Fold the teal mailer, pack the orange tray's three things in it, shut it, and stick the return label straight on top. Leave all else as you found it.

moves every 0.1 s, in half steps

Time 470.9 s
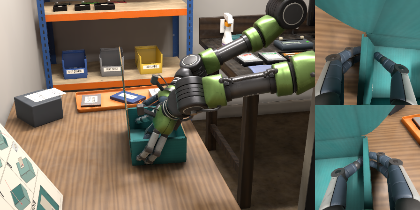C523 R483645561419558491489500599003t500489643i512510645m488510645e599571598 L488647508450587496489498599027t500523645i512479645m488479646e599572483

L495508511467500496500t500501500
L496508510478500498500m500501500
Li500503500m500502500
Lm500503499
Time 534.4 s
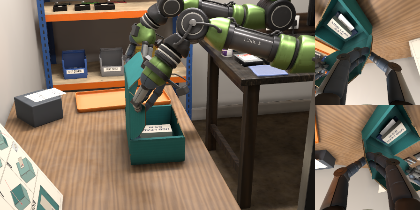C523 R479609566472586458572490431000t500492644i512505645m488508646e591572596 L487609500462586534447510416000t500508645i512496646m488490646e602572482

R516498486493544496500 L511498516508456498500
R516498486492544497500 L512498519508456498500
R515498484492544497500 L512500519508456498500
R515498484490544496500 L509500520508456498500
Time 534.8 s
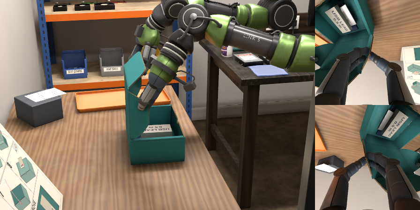C523 R481609565464585462554486417000t500492644i512505645m488508646e592572598 L489609502455585528469514406000t500508644i512496646m488490647e602572481

R513498482490544496500 L509500520510456499500
R513498482490544496500 L506498520510456499500
R513500480490544496500 L505498522510456499500
R511500479492544497500 L505498522510456499500
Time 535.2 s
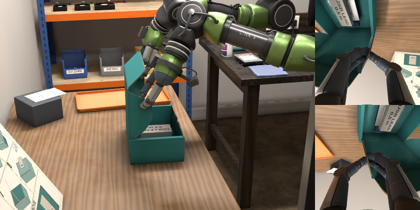C523 R483609562457584468532481407000t500492644i512505645m488508646e591572599 L490609505450584520492519402000t500508644i512496646m488490647e599572481

R509498478491544499500 L502500523509456501500
R508498479491544499500 L502500523509456501500
R508498479490544501500 L502500523511456502500
R517504485489532510500 L512504519507468511500
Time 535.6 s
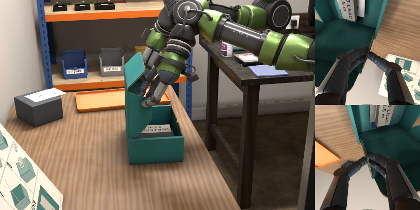C523 R484609559450583475509476403000t500493644i512506645m488508647e588573598 L490609508445583512515524404000t500508644i512496646m488491647e595573482

R529512492491514525500 L525512516502486527500
R540520499493502538500 L539522510497498538500
R547526504493496548500 L547526508495502546500
R547530504492498550500 L548530507494502551500
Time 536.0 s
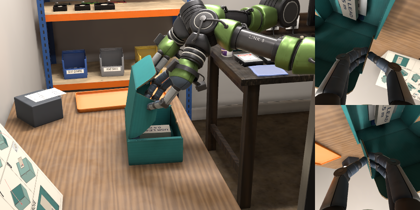C523 R489612559434571474510475404000t500493644i512506645m488508647e596571605 L495612509430571508514525404000t500507644i512495646m488491647e603572476

R545534504492498550500 L545534507494502551500i500516492m500516492
R540536504492498550500 L541538507494502551500
R537540505491498551500 L536540506494502551500
R536542503491498551500 L533542507494502551500
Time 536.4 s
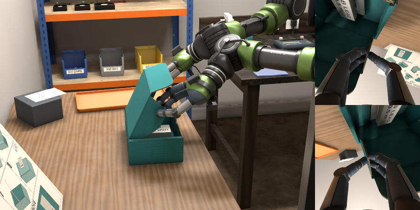C523 R494617560418549472517476405000t500493644i512506645m488508647e604568615 L501618510413549506507524403000t500507644i512495646m488491646e609569467

R534544502491498551500t500517491i500485493m500481490 L532544506494502551500
R529546502491498551500 L527546505494502551500
R525548502491500551500 L525548506494502551500t500482491
R521550501491500551500 L521550504493502552500
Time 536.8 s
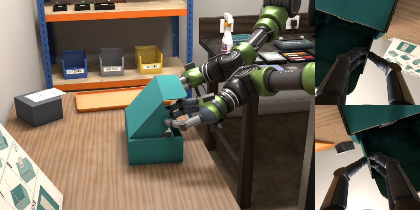C523 R499624560408524471524478405000t500493644i512506646m488508647e602567620 L505625511403525506500522402000t500508644i512495646m488492646e607569463

R517550499492500550500 L517550503494500551500
R513540499493498541500 L511538505495500542500
L507522504
hold
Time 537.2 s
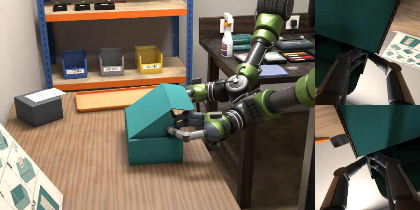C523 R501630560405504470529481406000t500493644i512506646m488508647e596569617 L507630511400504505495519402000t500508644i512495646m488492646e600571468

hold
hold
hold
Rt500515493i500486493m500483491 L499498502500500500500t500484492i500516492m500514493
Rt500507497i500494497m500492496 Lt500492497i500507497m500506497
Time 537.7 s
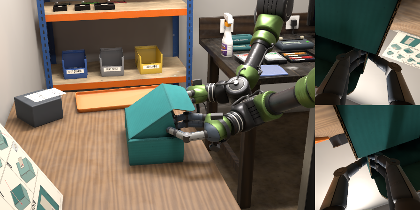C523 R501630560405503470529481406000t500493644i512506646m488508647e596569616 L507630511400503506495519402000t500508644i512495646m488492646e600571469

Rt500499500i500501500m500501500 Lt500501500i500499500m500499500
Rt500498500i500502500m500502500 Lt500502500i500498500m500498500
Rt500497500i500503500m500503500 Lt500503500i500497500m500497500
Rt500497500i500504500m500504500 L498498499t500503500i500496500m500496500
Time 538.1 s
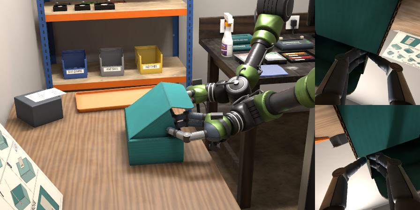C523 R501630560405503470529480406003t500489644i512509646m488510647e596569616 L507630511400503506495519402003t500511645i512492646m488490646e600571469

Rt500491500i500510500m500509500 Lt500510500i500488500m500491500
Rt500489501i500509501 Lt500520500i500481500m500483500
Rt500489501 Lt500524499i500480500m500482500
Rt500494501 Lt500517500
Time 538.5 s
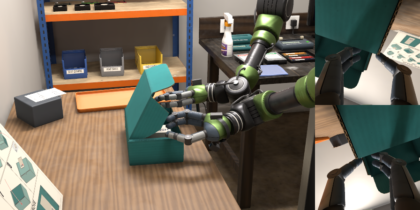C523 R501630560405503470529480406023t500478645i512517647m488518647e596569616 L507630511400503506495519402041t500532645i512474647m488474647e600571469

Rt500500501i500502500 Lt500505500
Rt500503500 Lt500498501
hold
hold
hold
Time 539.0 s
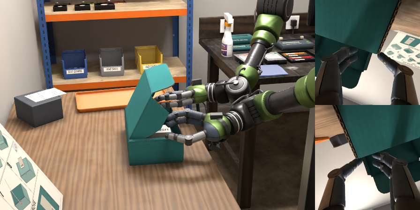C523 R501630560405503470529480406022t500480645i512519646m488519647e596569616 L507630511400503506495519402046t500532646i512469647m488469647e600571469

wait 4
R510500504 L510500499
R522498507 L522498499
R534498510 L536498499
R544496513 L546496498
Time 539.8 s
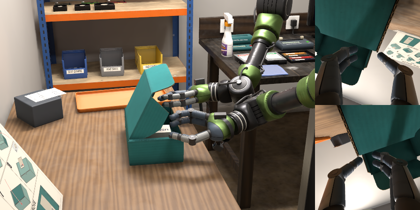C523 R504630561405504470529480406022t500480645i512519646m488519647e596569618 L510630511400503506495519402046t500532646i512469647m488469647e600571467

R541484521514498490500 L542482508490500489500
R531464529532494475500 L532460520476500471500
R520452532547490459500 L524442534465502454500
R513452532552488448500 L525432539461504442500
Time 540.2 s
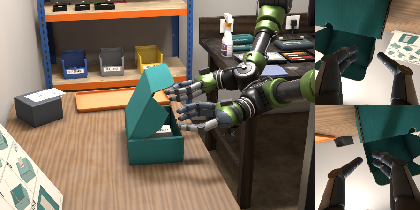C523 R509625565408522469530492405022t500480645i512519646m488519647e599565627 L515624514402519504497507400046t500532646i512469647m488469647e600570462

R507466526548486438500 L529430544462508436500
R502482520543482435500 L532432544464510433500
R494494513540476433500 L531432545470516431500
R485502509536468435500 L527432548474520429500
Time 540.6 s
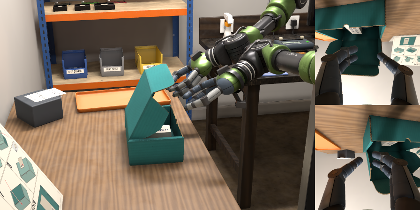C523 R509624569425560470538502408022t500480645i512519646m488519647e611561629 L520615521416554503491491401046t500532646i512469647m488469647e600569459

R474504512536458442500 L520428551478526430500
R465502518538450451500 L513422555480530431500
R461502528540442463500 L499416554482538434500
R462502535542436474500 L484410551483546440500
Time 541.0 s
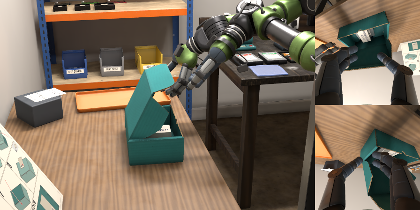C523 R505625571453582468562505422022t500480645i512519646m488519647e618563614 L522603530442581507470487405046t500532646i512469647m488469647e599570465

R464506534543432484500 L469412542484554447500
R467506526540428492500 L457418534484560454500
R462508507538426500500 L449430525481564462500
R457508489531424508500 L445444520478568467500
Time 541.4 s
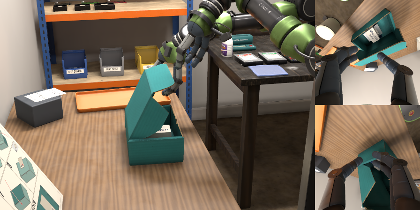C523 R499627574469591471587515453022t500480645i512519646m488519647e616566604 L516591536468594514440491421046t500532646i512469647m488469647e595573478

R448502477524430515500 L445462513478570472500
R446496473516440520500 L446478511477570473500
R456494477510458518500 L448492507477570476500
R474494486 L450500509476572478500
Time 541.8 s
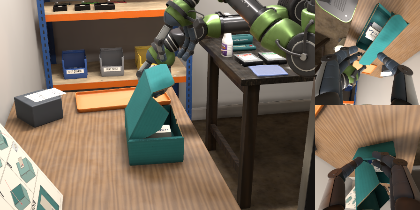C523 R491627570470591470595526483022t500480645i512519646m488519647e610568600 L508588538487599510413494450046t500532646i512469647m488469647e587573487

L452506508477572481500
L454510509478570482500
L465508506484554488500
L479504503
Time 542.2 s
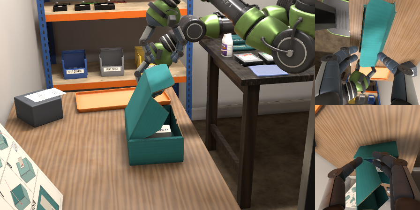C523 R490626570469590470595527486022t500480645i512519646m488519647e609569599 L501589539499600501401499483046t500532646i512469647m488469647e580572493

L492502502497516498500
L500500500
hold
hold
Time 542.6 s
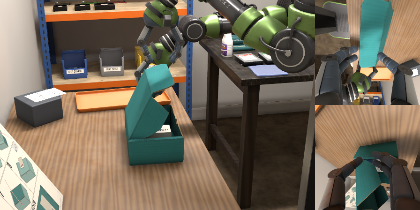C523 R491626570469590470595527486022t500480645i512519646m488519647e609569599 L501590539500600500401500488046t500532646i512469647m488469647e579572493

R507516488500502500500 L488508497501500503500
R511532479 L474516493500502504500
R511542479 L466520490498502506500
R507540485502502501500 L468518491
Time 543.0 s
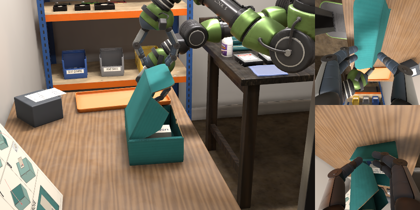C523 R492631568469590470595527485022t500480645i512519646m488519647e608569601 L497592538498600500401498489046t500532646i512469647m488469647e578572493

R504528493 L478512493
L488508497501500503500
R503510499500500500500 L497518498
Rm500504502 L501532498501500503500
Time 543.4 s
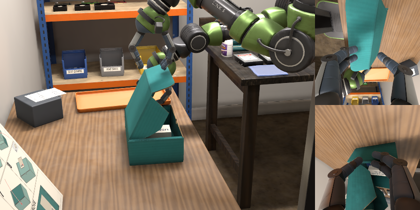C523 R492633567469590470595528484020t500480645i512519646m488515644e608569601 L494594538497600500401497489046t500532646i512469647m488469647e578572493

Rm500506503 L510542499498500506500
Rm500507503 L521544501498500511500
Rm500508504 L529546502498500515500
Rm500509504 L532548501498500518500i500499500
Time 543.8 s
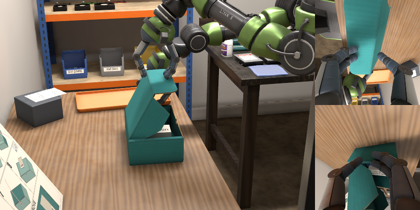C523 R492633567469590470595528485020t500480645i512519646m488515645e608569601 L497601538491600499401491489046t500532646i512470646m488469646e583572490

L529550502499502521500
Rm500510504 L525550502498502522500
Rm500511505 L521550501497500524500
Rm500512505 L516550501497500524500
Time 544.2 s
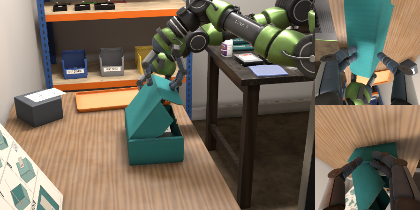C523 R492633567469590470595528484020t500480645i512519646m488515645e608569601 L501609539479598497403479489047t500532646i512468646m488468646e590573484

Rm500513505 L512548500497500524500
Rm500513505 L507546500498500522500
Rm500514505 L503540499498500522500
Rm500515505 L499536497499500521500m500502501
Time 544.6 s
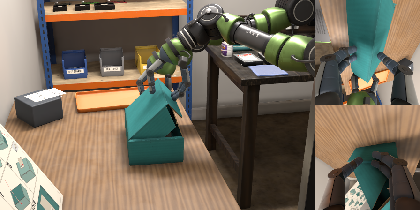C523 R492632567469590470595528484020t500480645i512519646m488516646e608569601 L502615539468595496406468489047t500532646i512468646m488468646e594573480

L497530498499500521500i500502501
Rm500516504 L497526498498500518500
Rm500517504 L498526499497500519500i500502500
L503528499498500522500i500502500m500502500
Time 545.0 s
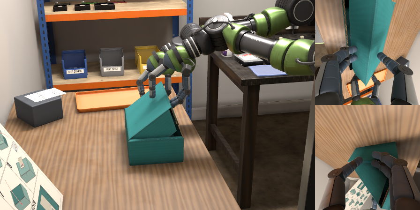C523 R492632567468590470595528484021t500480645i512519646m488516646e608569601 L502619539459591495410458490046t500532646i512469647m488469647e596572477

Rm500518504 L507530500497500524500
L512532500497500527500m500502499
R503510499m500519504 L513534501497500527500
L513532501497500527500
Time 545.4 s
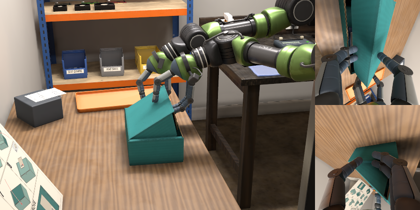C523 R492632567468590470595528484021t500480645i512519646m488517646e608569601 L504624539447584494416446491045t500533646i512469647m488470646e597572474

R503510499m500520504 L509524501i500501500
hold
L500506500500500504500t500499500
Rm500521505 L498502499
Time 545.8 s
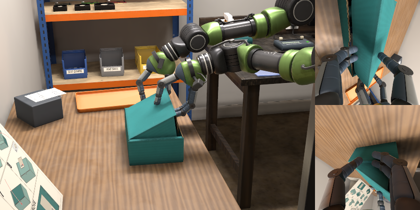C523 R492632567468590470595528484021t500480645i512519646m488517646e608569601 L505626539442581494420441491046t500533646i512469647m488470646e597572473

Lm500500501
Rm500522505 Lm500499501
L498502499501500498500t500501499i500497499m500496500
L503504499502498485500t500502499m500496500
Rm500523505 L507506500503498469500i500496500m500496500
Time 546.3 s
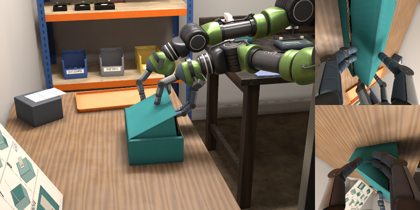C523 R491632567468590470595528484021t500480645i512519646m488517646e608569601 L505626539443582494419443491050t500534645i512468646m488467647e597572473

L512508500505498458500t500501500i500497500m500497500
L513512501507500452500i500499500
Rm500524504 L512514500506500449500m500501500
L509516501507500448500m500501500
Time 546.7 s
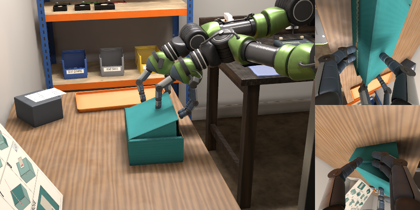C523 R491632567468590470595528484021t500480645i512519646m488518646e608569601 L507628539463593496408463489055t500537645i512466646m488465647e596572476

L504516500506502449500t500497501
R506508499 L503518499507502452500
R506496499m500524505 L500514500505500454500
R504478500m500524505 L498512499506500457500t500497500
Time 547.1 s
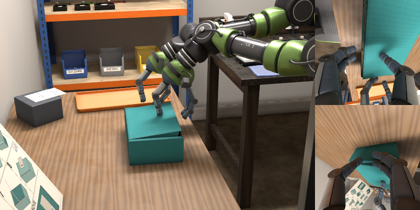C523 R491632567468590470595528484022t500480645i512519646m488520647e608569601 L508631539489599499401489489053t500536646i512466646m488466647e593573481

R503448514m500523504 L498510499505500465500t500497500
R496430528498502499500m500516502 L498510499
R480438535490512496500m500498499 L500510500500500488500
R467466534482520491500m500483497
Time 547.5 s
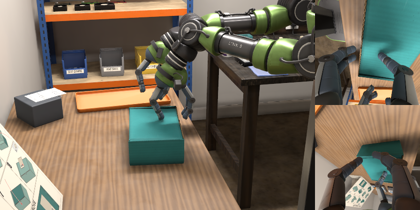C523 R491624570469590469595527482032t500480645i512519646m488540651e609569600 L508632539504600501401504489050t500533646i512466646m488466647e589573485

R468488525484518492500m500480496 L503504499499500497500t500501500
R477498514489512495500m500485497
R491500506
Lt500501500
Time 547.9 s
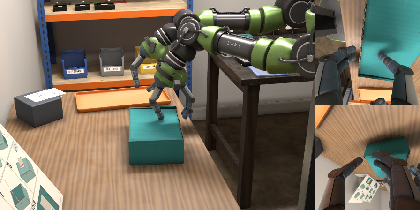C523 R487622573469589465594522473023t500480645i512519646m488521647e606570597 L508632539504600500401505489050t500533645i512466646m488466647e589573485

Lt500502500
hold
R496500502498504499500t500499500i500501500 L503500499t500496500i500504500m500504500
R472504515484518492500 L501474498501500498500t500489501i500511501m500512500
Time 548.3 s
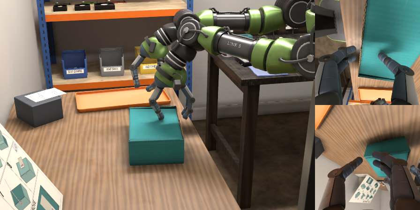C523 R486622573469588465594522472022t500480645i512519646m488520647e606570597 L508632539505600500401505489050t500534645i512466646m488466647e589573485

R442508532466534486500 L497444493502500497500t500489500i500511500m500512500
R418510543451546481500 L478420474511496490500t500488500i500511500m500512500
R411510548443550478500 L460416454519490481500t500494500i500512500m500511500
R410510545441550477500 L443422433527486472500t500495500i500505500m500505500
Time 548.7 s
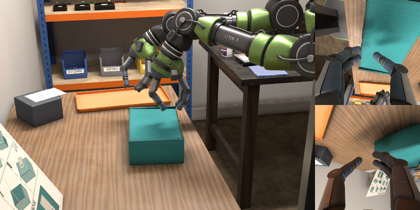C523 R476624579468582452587505451024t500479645i512520647m488520647e595572594 L506623537509599505401510487024t500521645i512479647m488480647e588573486

R411508543438550478500 L434430421532484468500t500495500i500505500m500505500
R415506541437550477500 L428436415535484467500t500497499i500501499m500502499
R417504538435548476500 L428438412535482467500t500493497i500505498m500506498
R420504537436546474500 L429440413535484467500t500499500i500501500m500502500
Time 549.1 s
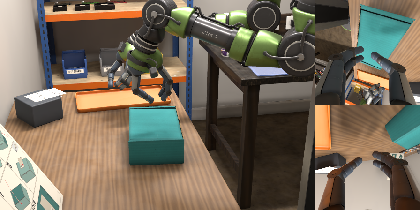C523 R462625585463567435570474433024t500479645i512520647m488520647e580573595 L495612525525594524406530482015t500516645i512484646m488485646e578572488

R422502538437546472500 L433444418532484468500t500496499i500503499m500504499
R421500543437544472500 L443452429527486472500t500494498i500505499m500505499
R423498544436544469500 L456460442521490478500t500502501i500500501m500499501
R424496546438544468500 L474474462514494485500m500497501
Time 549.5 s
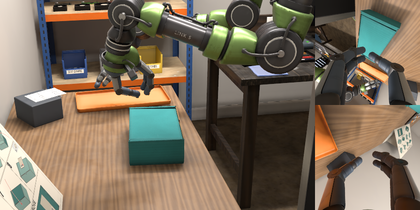C523 R449625591454548425547441434024t500479645i512520647m488520647e565571599 L485604514537583541414547481006t500511643i512487645m488489645e564569487

R425494547438544468500 Lt500505502
R427492549439544466500 L497494493t500502501
R429492550439544466500
R431490549440544464500 L501498498
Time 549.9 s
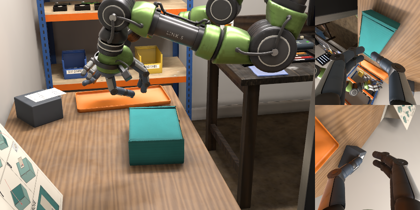C523 R437624598443531424520415451024t500479645i512520647m488520647e551567605 L484602511539581544416551482014t500516645i512485647m488485647e561568486

R434488546441542463500
R438486542442540464500
R448484538449536468500
R464488527466526476500
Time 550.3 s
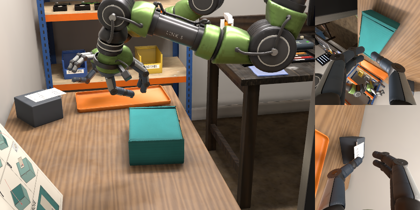C523 R426622606431519430494402479024t500479645i512520647m488520647e538560612 L484602511539581544416551482014t500516645i512485647m488485647e561568486

hold
R497496505492506495500
R502496501
hold
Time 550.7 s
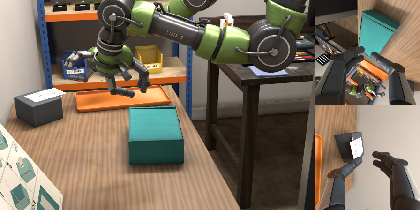C523 R424621608428517433487401489024t500479645i512520647m488520647e535558614 L484602511539581544416551482014t500516645i512485647m488485647e561568486

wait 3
R502498497
hold
hold
R502502497 L503504499
R502514497e498516499 L503516499e498518499
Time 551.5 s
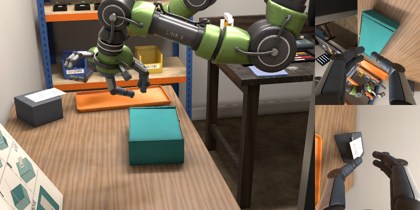C523 R423621608428517433488401489024t500479645i512520647m488520647e535558614 L484602511539581544416551482014t500516645i512485647m488485647e561568486

R501532498e498536499 L503536499e498536499
R503552499e497552501 L503552499e498552499
R503560499e494556501 L501562498e498558499
R503560499e494556501 L501560498e498558499
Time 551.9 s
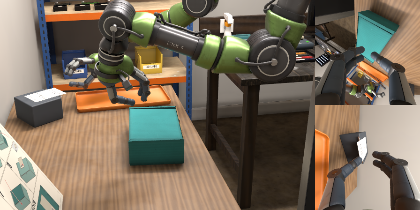C523 R423628608428517433488401489024t500479645i512520647m488520647e534565614 L484610511539581544416551482014t500516645i512485647m488485647e561575486

R503550499e500556500 L501552498e497556501
R503532499e501540498 L503532499e497540501
hold
hold
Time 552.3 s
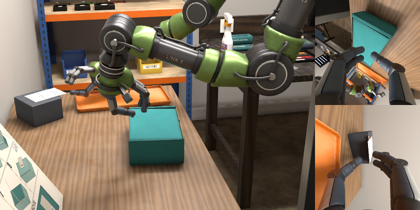C523 R423635608428517433488401489024t500479645i512520647m488520647e535572613 L484616511539581544416551481014t500516645i512485647m488485647e561582486

hold
hold
hold
R488500490501500498500
R473500479
